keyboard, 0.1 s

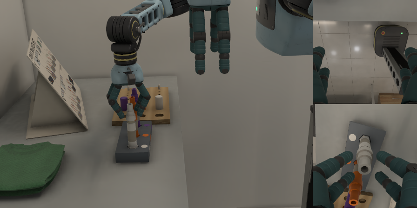R -91 425 1045, 0 100 0, -97 0 -23, 33, tips 19 -24 131, 19 24 131, -19 24 131, -19 -25 131. L 80 183 685, 0 100 0, 2 0 100, 112, tips 19 66 131, 19 -66 131, -19 -66 131, -19 66 131. Base. Camera 560, -2 37 93, 100 4 0

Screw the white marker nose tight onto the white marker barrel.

-
